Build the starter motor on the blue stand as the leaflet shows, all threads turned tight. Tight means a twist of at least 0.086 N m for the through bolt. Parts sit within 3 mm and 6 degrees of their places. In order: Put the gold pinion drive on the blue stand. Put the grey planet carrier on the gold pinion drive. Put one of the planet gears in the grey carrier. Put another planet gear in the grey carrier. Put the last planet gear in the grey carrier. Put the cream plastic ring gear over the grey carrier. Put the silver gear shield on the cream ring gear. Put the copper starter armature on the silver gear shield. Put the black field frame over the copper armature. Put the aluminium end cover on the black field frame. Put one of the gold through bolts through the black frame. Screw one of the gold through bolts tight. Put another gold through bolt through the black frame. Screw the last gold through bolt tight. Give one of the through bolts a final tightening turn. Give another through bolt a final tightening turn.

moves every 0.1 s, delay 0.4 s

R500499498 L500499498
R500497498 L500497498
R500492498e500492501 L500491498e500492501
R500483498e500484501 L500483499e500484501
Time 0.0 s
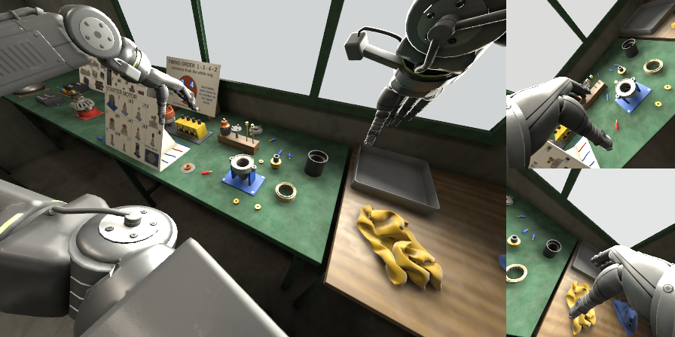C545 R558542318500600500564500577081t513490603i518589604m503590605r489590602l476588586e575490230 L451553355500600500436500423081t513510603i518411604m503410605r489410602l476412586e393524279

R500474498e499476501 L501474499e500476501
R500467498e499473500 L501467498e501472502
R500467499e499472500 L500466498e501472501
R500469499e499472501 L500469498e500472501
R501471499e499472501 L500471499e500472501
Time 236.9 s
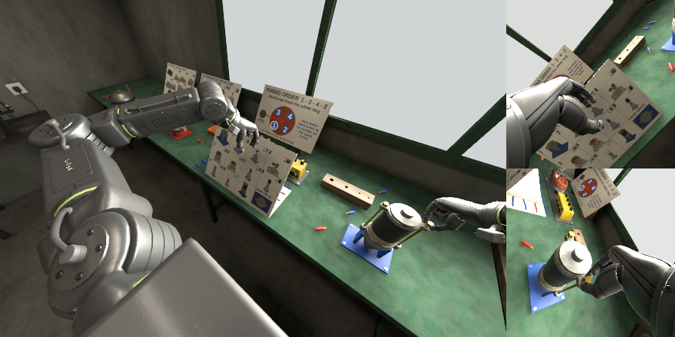C545 R617604302500600499497501600002t513529604i513549605m505537555r491536548l482535544e619542207 L496586363500600500424500436034t512484605i520438605m505437606r492466555l482467550e408552320

R499498499501563499500e480482551
R499498499500562499500e471472557
R499498498500562499500e462467561
R499498498499559499500e458470558
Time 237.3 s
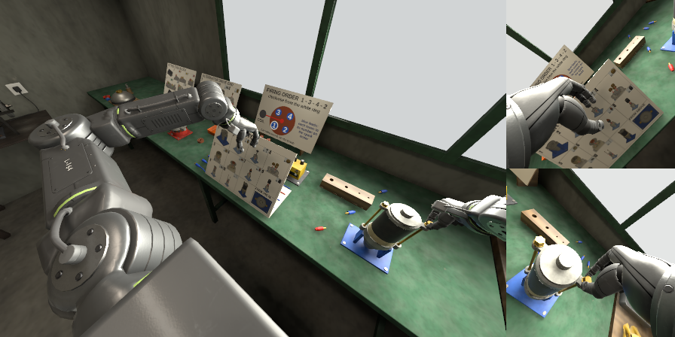C545 R617604302499600499567502574002t513529604i513550605m505537553r491536547l482535543e617538213 L496586363500600500424500436034t512484605i520438605m505437606r492466555l482467550e408552320

R499498498499544499500
hold
hold
R499498498500503500500
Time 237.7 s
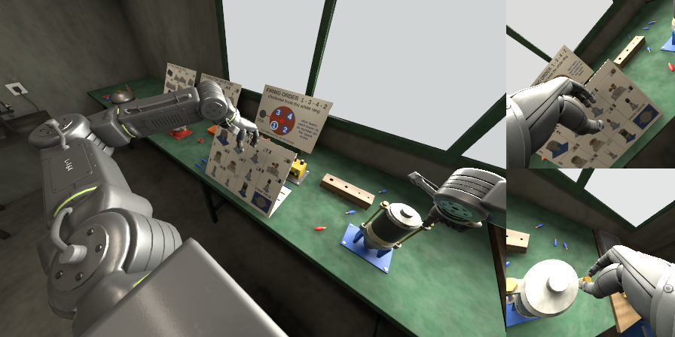C545 R617604303499600501597501523002t513529604i513550605m505537553r491536547l482535543e610530230 L496586363500600500424500436034t512484605i520438605m505437606r492466555l482467550e408552320

hold
hold
hold
R499498498500496500500t501506498i501492498e497495501
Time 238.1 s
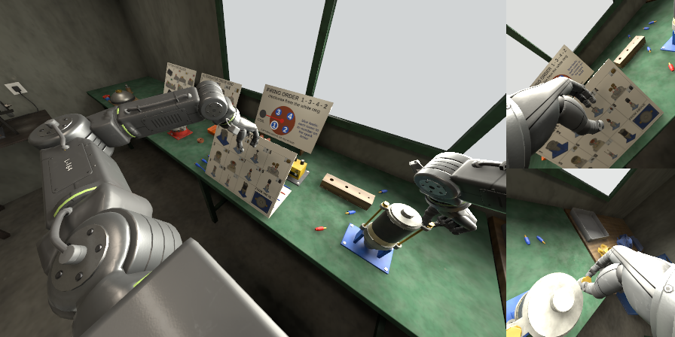C545 R617604302500600500597500477002t513529604i513549605m505537553r491536547l482535543e602526239 L496586363500600500424500436034t512484605i520438605m505437606r492466555l482467550e408552320

R499498498500489500500t501500500i500499500e498491497
R500498498500470500500t500499500i500501500
R500499498500450500500t500498500i500501499
R499500498500435501500t500497500i500501499e534513448
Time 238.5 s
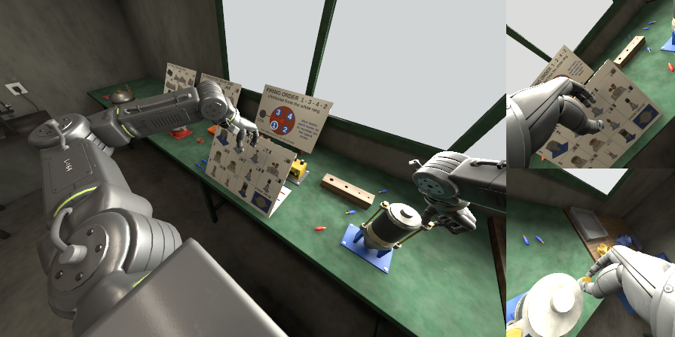C545 R617604302500600500597500476002t513529604i513549605m505537553r491536547l482535543e602526240 L496586363500600500424500436034t512484605i520438605m505437606r492466555l482467550e408552320

R499500498500429501500t500497500i500502500e542531435
R500500498501427501500i500502500e539539434
R502499498501427500500e529536442
R502499497501430500500m500500502r500500501l500500501
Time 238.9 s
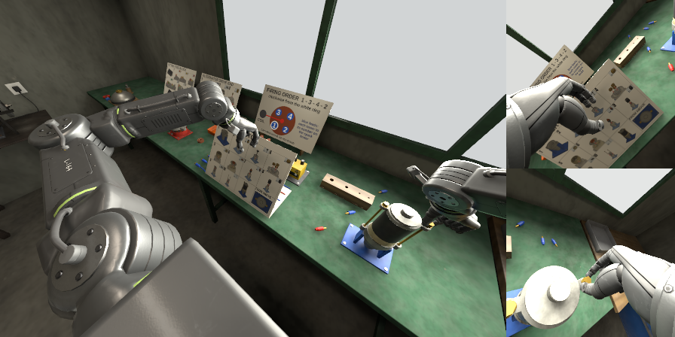C545 R617604302500600500599500511005t513527604i513552606m505537553r491536547l482535543e604523236 L496586363500600500424500436034t512484605i520438605m505437606r492466555l482467550e408552320

R501499498501433500500t500499500m500498503r500498503
R501499499502437500500m500499506r500498505l501498505
R502498500503438501500m500500504e508536490
R502498500503444501500m500501503r500500504l500500503
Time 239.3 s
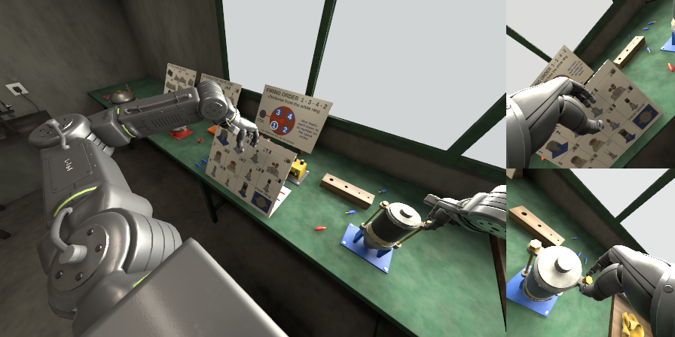C545 R616604303499600498561502579009t513525604i513555605m505537553r491536547l482535543e615532217 L496586363500600500424500436034t512484605i520438605m505437606r492466555l482467550e408552321

R501499499503461502500m500501503l500500501
Rm500500502l500500501
Rm500500502r500500502
R499499498500498500500l500500501
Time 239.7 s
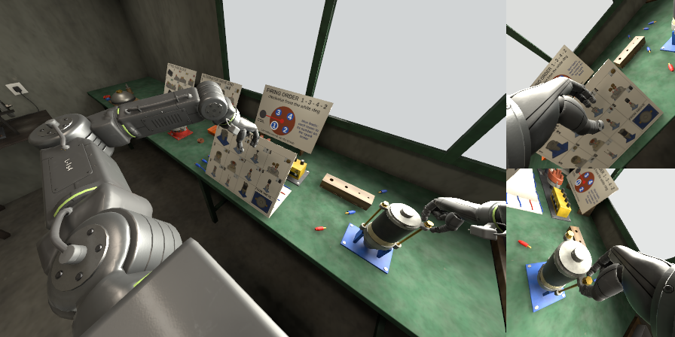C545 R617604303501600498495502600009t513524604i513555605m505536559r491534552l482533548e618539208 L496586363500600500424500436034t512484605i520438605m505437606r492466555l482467550e408552320

Ri500501500
hold
Ri500499500m500500501l501500501
Rt500504500i500496500
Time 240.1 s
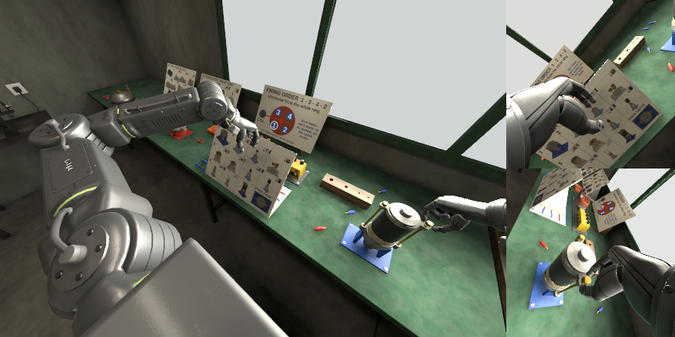C545 R617604303500600500469500595009t513524604i513554605m506536561r492534554l482533549e619547208 L496586363500600500424500436034t512484605i520438605m505437606r492466555l482467550e408552320

R500498499500501500500
R500498499500502500500i500495500
R500498499500503500500t500504500i501495500
R499499499500506500500i500499500
R500499498500509500500t500502500i501496499
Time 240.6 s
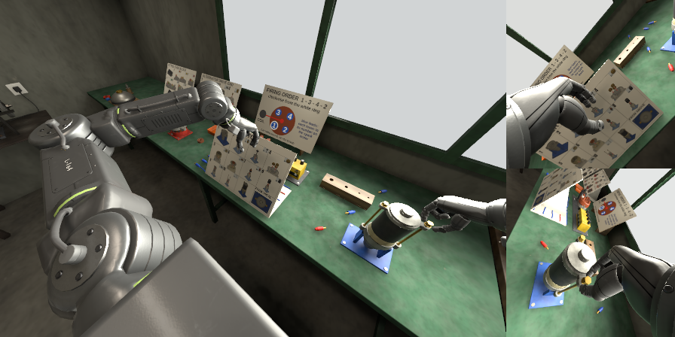C545 R617604303500600500469500595006t513525604i513553605m506536562r492534555l482533550e619547208 L496586363500600500424500436034t512484605i520438605m505437606r492466555l482467550e408552320

R500500498500522500500t500507498i501491497m500500499r500500499l500500499
R500500498500539500500t501512496i502486495m500500497r500500497l500500498
R499500498500554500500i502486494
R499499498501564500500t502513496i503484495m500500497l501500498e496484510
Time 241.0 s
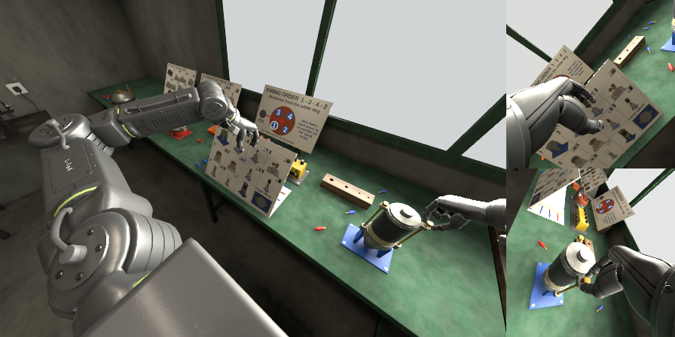C545 R617603303500600500473500596003t513528605i513551606m506536562r492534555l482533550e619546208 L496586363500600500424500436034t512484605i520438605m505437606r492466555l482467550e408552320

R500499499501569499500t502512496i503485495m500500497r500500498l501500498
R500498499502572499500r500500498
R500499500501573498500m500500497r500500498l500500498e487489547
R499499499501573499500e478478558
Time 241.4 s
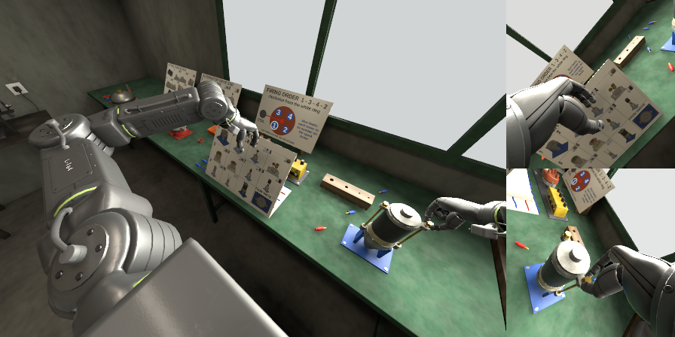C545 R617604302500600498515502599001t512530604i513550605m506536560r492534553l482533548e619541207 L496586363500600500424500436034t512484605i520438605m505437606r492466555l482467550e408552320

R499499499500573499500t503511496m500500497r500500498l500500498e466465567
R499499499499573498500e456463570
R499498499499563498500e455469562
R499498499499542498500t504512496m500501499r500501498l500501499
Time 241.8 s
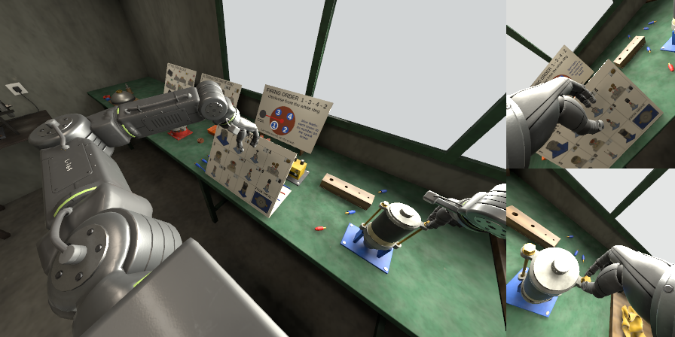C545 R617603303498600500581501559001t512530604i515550606m506536556r492534551l483533546e617538215 L496586363500600500424500436034t512484605i520438605m505437606r492466555l482467550e408552321

hold
hold
hold
hold
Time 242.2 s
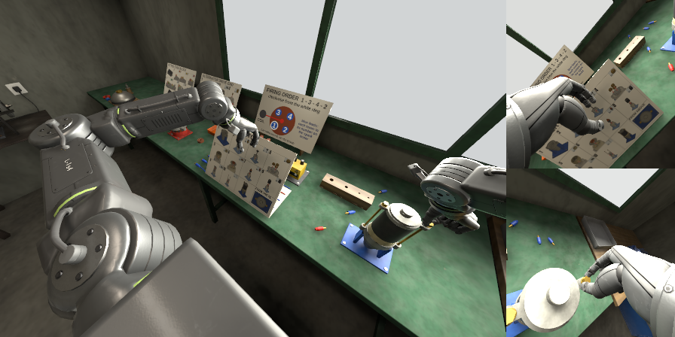C545 R617604303499600500599501487001t512529604i515549606m506536554r492534549l482533544e606527235 L496586363500600500424500436034t512484605i520438605m505437606r492466555l482467550e408552320

hold
Rt505513495m500501499r500501499l500501499
R499499499500499500500t502507498i500492497e498498501
R499499499500495500500t500501500i500499500m500499500r500499500l500500501e497494500
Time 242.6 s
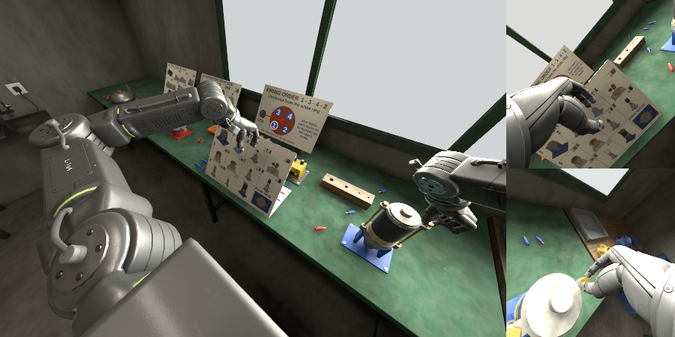C545 R617603303500600500597500476002t513529604i515549606m506537553r492535548l482534544e602525240 L496586363500600500424500436034t512484605i520438605m505437606r492466555l482467550e408552320

R500499499500483500500t500499500i500501500m500499501r500499501l500499501e501490492
R500499498500462500500t500498500i501501500
R500500498500444501500t500497500i500501500e527502456
R499500497500432501500t500497500i500502500e540522440
R500500497500428501500t500497500i500503499e542535433
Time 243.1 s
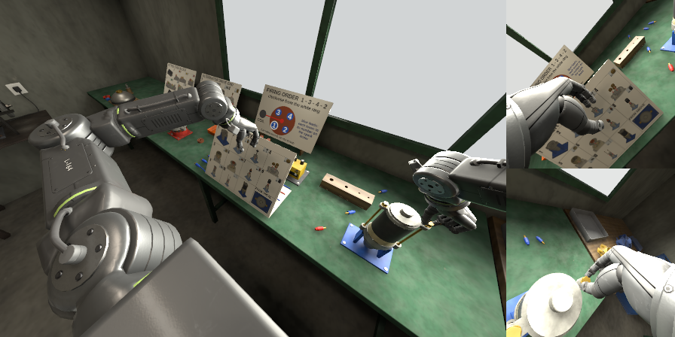C545 R617603303500600500598500478003t513529604i514550606m506538553r492535547l482535543e601525240 L496586363500600500424500436034t512484605i520438605m505437606r492466555l482467550e408552320

R501499497501426500500i500503499e536540435
R502499498501428500500
R501499498501431500500i499501500m500500503r500500502l501499502
R501499498502435501500m500500505l501499503
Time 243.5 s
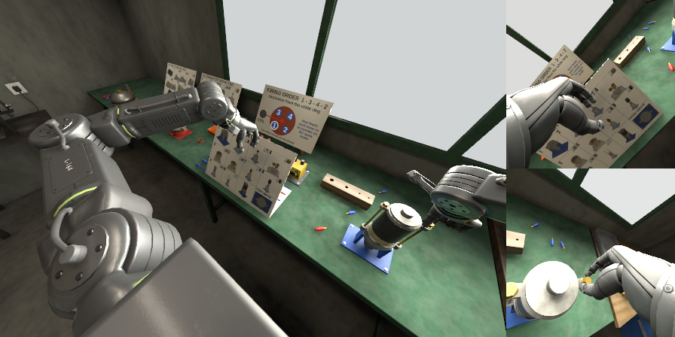C545 R617604303499600499596501528007t513526604i515553607m506537554r492534548l482534544e608524229 L496586363500600500424500436034t512484605i520438605m505437606r492466555l482467550e409552320

R501498499502438501500i498499500m500500505r500499505
R502498500502439501500m500500505e508540494
R502498500503450501500m500500504r500499503l500500501
R501499499503468502500m500499503r500500502l500500501
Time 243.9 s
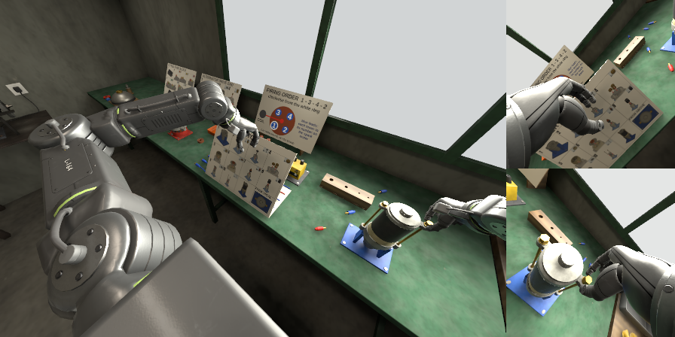C545 R616604303500600497546503589010t513524604i515556606m506537554r492534549l482534544e617534212 L496586363500600500424500436034t512484605i520438605m505437606r492466555l482467550e408552321

Rm499500502l500500501
Rl500500501
R499499499500499500500r500500501l500500501
Rl500500501
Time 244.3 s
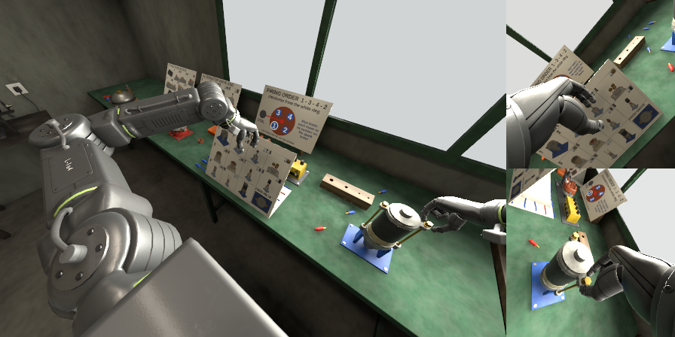C545 R617604303501600498481502598009t513524604i513555606m506537560r492533553l482533547e619544208 L496587363500600500424500436034t512484605i520438605m505437606r492466555l482467550e408552320

Rl500500501
Rl500500501
Rt500504500i500494500l500500501
R499499499500501500500
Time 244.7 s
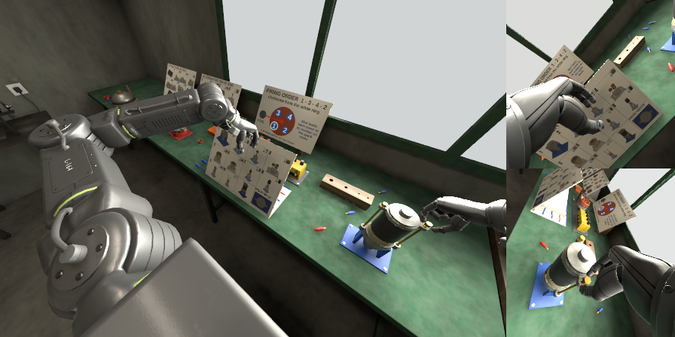C545 R617604303500600500469500595009t513524604i513555606m505537562r492533555l482533548e619548208 L496587363500600500424500436034t512484605i520438605m505437606r492466555l482467550e408552320

R499499499500502500500t500504500i501494500
R499499499500503500500t500504500i500498499
R500500498500505500500t501502499i501495498
R500500498500508500500t501507498i501491497m500500498r500501499l501500499
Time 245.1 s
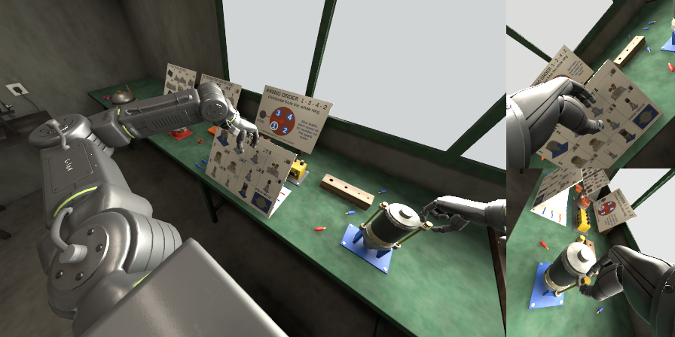C545 R617604303500600500469500595007t513526604i513553606m505537562r492533555l482533550e619548208 L496587363500600500424500436034t512484605i520438605m505437606r492466555l482467550e408552320

R500500498500519500500t501512496i502486496r500500497l501500498e499488496
R500499498500535500500t502513496i503486495m500500497
R499500498500551500500i503486495m500500497l500500498
R499500498500562500500r500500498l500500498e496482508
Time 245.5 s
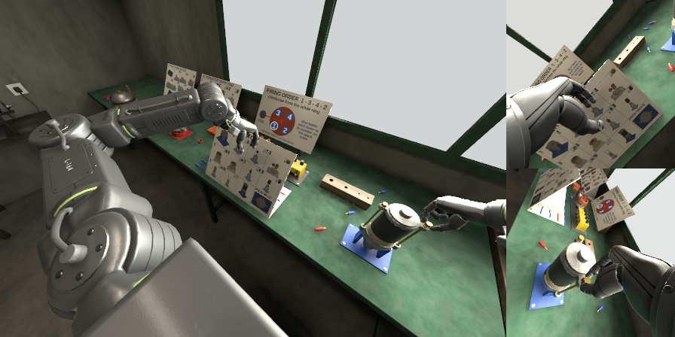C545 R617604303500600500472500596004t512527604i513550605m505537563r492533555l482533550e619547208 L496587363500600500424500436034t512484605i520438605m505437606r492466555l482467550e408552320

R499499499501568499500m501500497r500500498
R500499499501572499500r500500498l500500498
R500498499502573498500e488490544
R500499499501573498500t504511496i500485494m500500498r500500498l500501498e480481556
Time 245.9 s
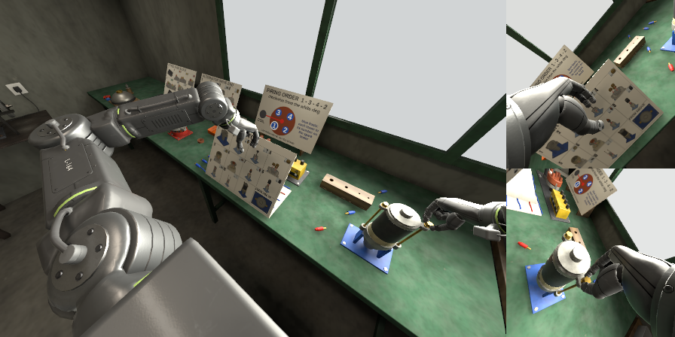C545 R617604302499600498511502599002t512529604i515549606m505537559r492533552l482533547e619541207 L496587363500600500424500436034t512484605i520438605m505437606r492466555l482467550e408552320

R499499499500573498500e468468566
R499499499499573498500e457463571
R499498498499567498500t503511496m500500498r499501499l500501499e453466565
R499498498499547498500
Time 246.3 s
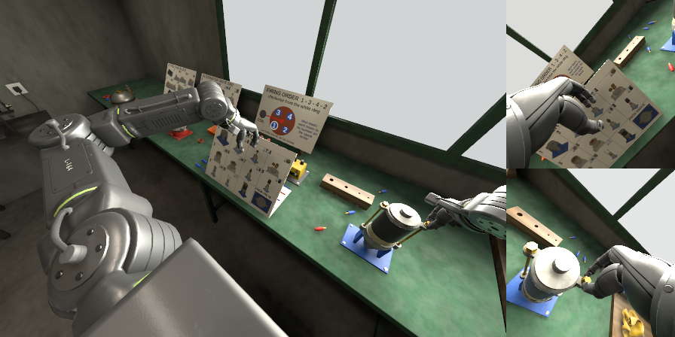C545 R617604303498600500578502562002t511529604i515550606m506537557r492533550l482533545e617538214 L496586363500600500424500436034t512484605i520438605m505437606r492466555l482467550e408552320

hold
Rm500501498r500501499l500501499
hold
hold
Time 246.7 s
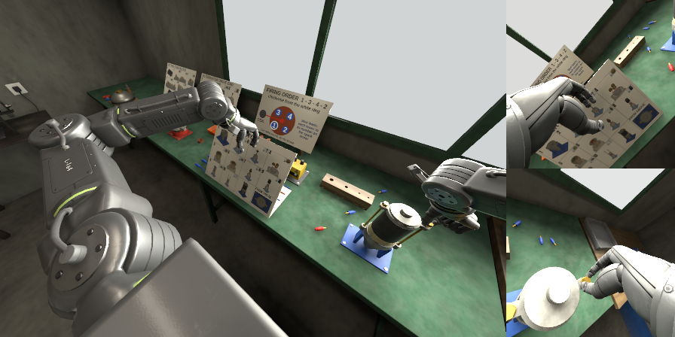C545 R617604302499600500599501490002t514529604i513549605m506537554r492534549l482534544e606527234 L496586363500600500424500436034t512484605i520438605m505437606r492466555l482467550e408552320

hold
hold
R499499499500496500500t500508498i501491497r500501500e497495501
R499499499500489500500t500502500i500498500r500501500e498491497
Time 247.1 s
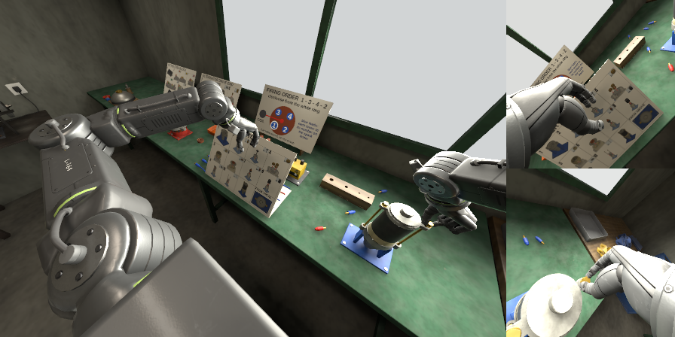C545 R617603302500600500597500476003t514528604i513549605m506538552r492535548l482535543e601525240 L496586363500600500424500436034t512484605i520438605m505437606r492466555l482467550e408552320

R499499499500470500500t500499500i500501500r500499500
R500499498500451501500t500498500i500501500r500499500
R500500498500435501500t500497500i500501499e535513446
R499500498500429501500t500497500i500501499e544534434
R500500497501427501500i500501499e542544431
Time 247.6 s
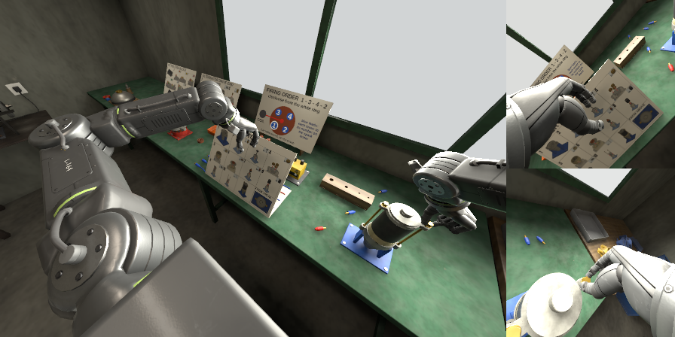C545 R617604303500600500598500480003t514529604i513550606m506538552r492535547l482536543e601524240 L496586363500600500424500436034t512484605i520438605m505437606r492466555l482467550e408552320

R501498497502427500500
R502498497502430500500
R501498498502433500500
R501499499502437500500
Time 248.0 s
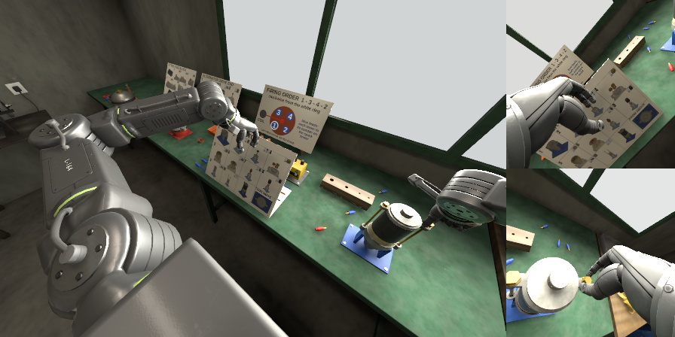C545 R617604303499600499592501540007t514526604i513554606m506538552r492534547l482536543e610526226 L496586363500600500424500436034t512484605i520438605m505437606r492466555l482467550e408552320

R501499500502438500500i500499500e509541489
R502498500502444501500
R502499499502461502500i500501500m500499504r500500502l500499503
R501499498502479502500t499499500m500499503r500499505
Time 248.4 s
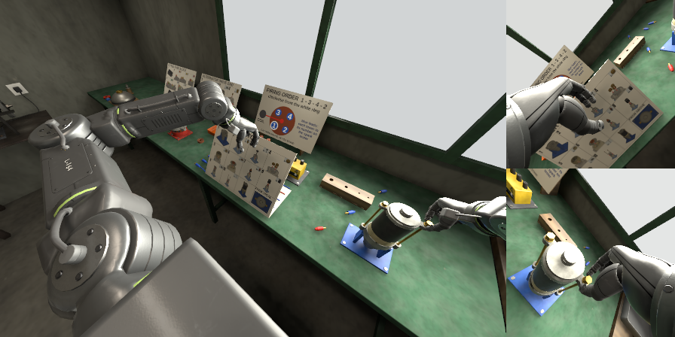C545 R616604303500600498545502589009t514525604i513554605m506538552r492534547l482536543e617535210 L496586363500600500424500436034t512484605i520438605m505437606r492466555l482467550e408552321

Rm500499506r500500504l500499503
Rm500500503r500500503l501498503
Rm500498504r500500502l501498503
Rm499500505r500500504l501499504
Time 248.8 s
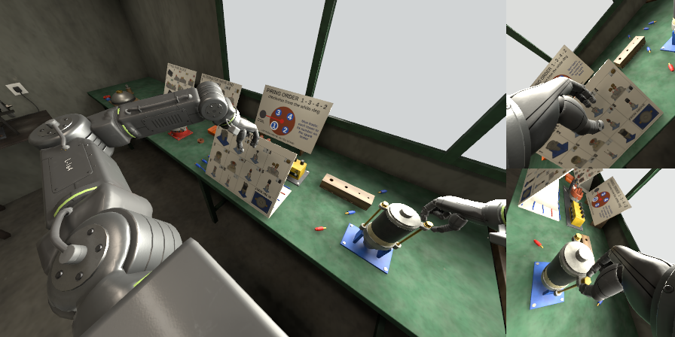C545 R617604303501600499475502597008t514525604i513554605m506538553r492534548l482535543e619546208 L496587363500600500424500436034t512484605i520438605m505437606r492466555l482467550e408552320

Rt499504500i500496500
R500500499500501500500
R500499499500502500500i500496500
R500499499500503500500t500503500i500495500
